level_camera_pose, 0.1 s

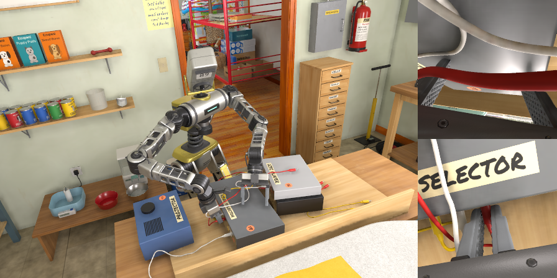R -41 844 878, 27 96 8, 27 0 -96, 11. L 113 799 910, -13 74 -66, 98 0 -20, 87. Base. Camera 897, -5 47 88, 99 10 0
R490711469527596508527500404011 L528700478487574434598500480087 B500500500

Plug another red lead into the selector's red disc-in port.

R493711470528596508528500404000 L526704478486576436598500479088
